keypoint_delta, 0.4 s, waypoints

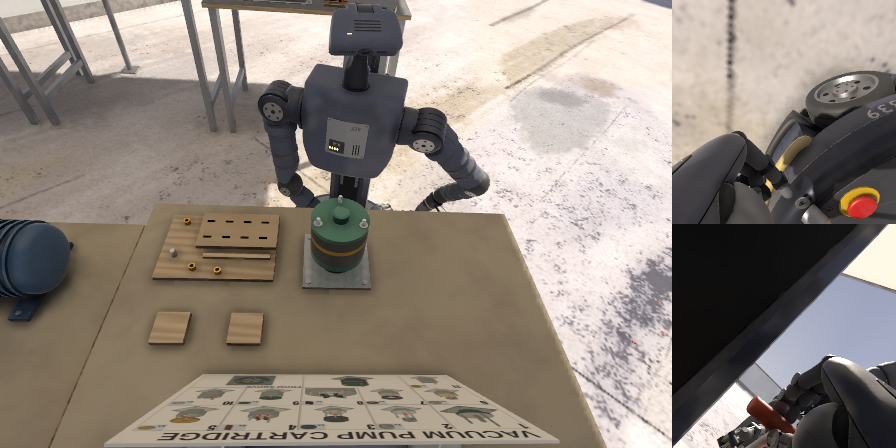R 286 1137 1075, 70 53 47, 34 -83 43, 13, tips 14 34 124, 21 62 125, 4 61 125, -13 58 121, -27 59 110. L 372 1228 1120, -96 28 -5, -28 -96 -2, 34, tips 10 -1 124, 16 -57 125, 6 -43 74, -10 -40 66, -22 -39 60. Base. Camera 1490, 5 75 66, 100 -6 0

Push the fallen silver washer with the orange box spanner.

R502502500508487506499507495t500514496i500490497m501496499r500499500l501500500 L500500500499496500501504500t500500500i500499500m500500500r500500500l500500500 B500500500
